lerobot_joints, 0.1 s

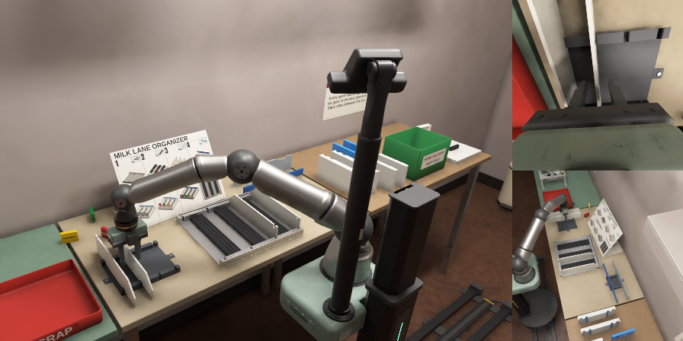R joints -47 57 9 57 -9 66 55, 470 532 52, 0 0 -100, 0 -100 0, 40. Torso joints 511. Base. Camera -599 903 917, 70 -56 -45, -61 -79 5
{"j1.pos": -46.7, "j2.pos": 57.3, "j3.pos": 9.3, "j4.pos": 56.9, "j5.pos": -8.7, "j6.pos": 66.3, "j7.pos": 55.2, "grip.pos": 36, "t1.pos": 511.3, "forward.pos": 0.0, "left.pos": 0.0, "turn_left.pos": 0.0}

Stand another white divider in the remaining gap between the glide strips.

{"j1.pos": -46.7, "j2.pos": 57.2, "j3.pos": 9.3, "j4.pos": 56.9, "j5.pos": -8.7, "j6.pos": 66.4, "j7.pos": 55.2, "grip.pos": 0, "t1.pos": 511.3, "forward.pos": 0.0, "left.pos": 0.1, "turn_left.pos": 0.0}
